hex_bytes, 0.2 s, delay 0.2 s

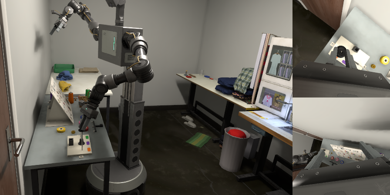R -691 120 1772, -30 73 -61, -68 28 68, 110. L -312 586 1152, -33 89 -30, -67 0 74, 24. Base. Camera 750, 3 31 95, 100 -9 0

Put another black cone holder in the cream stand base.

8008008008008008000007527FC954800800800DD7800800800
